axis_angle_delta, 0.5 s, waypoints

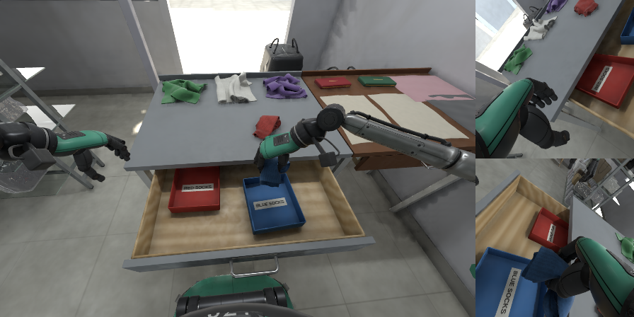R 431 -130 850, -1 1 -100, 19 98 0, 11, tips 15 32 125, 21 59 126, 4 57 126, -13 53 122, -28 54 109. L 440 295 903, 0 0 -100, -87 50 0, 60, tips 15 -10 125, 21 -84 125, 4 -84 125, -12 -85 121, -28 -87 109. Base. Head -5 42. Camera 148 -7 1265, 63 -6 -77, -9 -100 1

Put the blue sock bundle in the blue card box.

right position: -3.3 -2.4 -4.4; rotation: 0.01 -0.01 1.00 8.2; gripper: 0.6; thumb: 0.0 0.3 0.0; index: 0.0 -0.1 0.0; middle: 0.0 -0.2 -0.1; ring: 0.0 -0.2 0.0; little: 0.0 0.0 0.0
left position: 0.0 0.0 0.0; gripper: 6.0; thumb: 0.0 0.0 0.0; index: 0.0 0.0 0.0; middle: 0.0 0.0 0.0; ring: 0.0 0.0 0.0; little: 0.0 0.0 0.0
base: 0.0 0.0 0.0
head: -0.1 0.1
